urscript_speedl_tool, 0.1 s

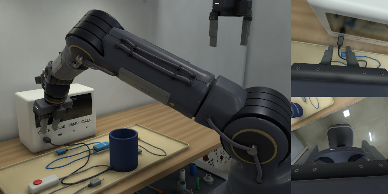R 250 50 821, 0 100 0, 90 0 44, 110. L -323 343 855, -32 90 30, 67 0 74, 31. Base. Camera 447, 0 26 97, 100 -1 0

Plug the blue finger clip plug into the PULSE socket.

speedl(in_tool([0.000, 0.000, 0.000, 0.00, 0.00, 0.00]), a=5) # right
rq_move(0) # right
speedl(in_tool([-0.073, -0.024, -0.035, 0.33, 0.03, -1.00]), a=5) # left
rq_move(239) # left
set_base([0.000, 0.000, 0.00])
